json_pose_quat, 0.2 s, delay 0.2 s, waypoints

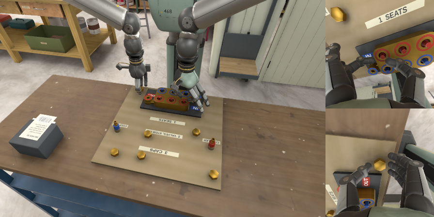R 339 -148 34, -6 -1 -100, -98 -19 6, 38, tips 0 -29 145, 23 27 146, 0 27 146, -23 27 146. L 427 81 80, 2 2 -100, -40 -92 -3, 22, tips 0 21 128, 23 -91 138, 0 -18 130, -23 -92 137. Base. Camera 1013 140 618, -68 -18 -71, -24 97 -2
{"right": {"position": [0.339, -0.148, 0.034], "rotation": [0.021, 0.770, -0.638, -0.019], "gripper": 0.038, "thumb": [0.000, -0.029, 0.145], "index": [0.023, 0.027, 0.146], "middle": [0.000, 0.027, 0.146], "ring": [-0.023, 0.027, 0.146]}, "left": {"position": [0.427, 0.081, 0.080], "rotation": [0.013, -0.979, 0.204, -0.007], "gripper": 0.022, "thumb": [0.000, 0.021, 0.128], "index": [0.023, -0.091, 0.138], "middle": [0.000, -0.018, 0.130], "ring": [-0.023, -0.092, 0.137]}, "base": [0.000, 0.000, 0.000]}

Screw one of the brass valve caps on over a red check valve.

{"right": {"position": [0.340, -0.147, 0.034], "rotation": [0.022, 0.766, -0.642, -0.020], "gripper": 0.039, "ring": [-0.023, 0.026, 0.146]}, "left": {"position": [0.490, 0.117, 0.100], "rotation": [0.018, -0.997, 0.069, -0.003], "gripper": 0.039, "thumb": [0.000, 0.028, 0.129], "index": [0.023, -0.102, 0.130], "middle": [0.000, -0.027, 0.130], "ring": [-0.023, -0.102, 0.129]}, "base": [0.001, -0.001, -0.001]}
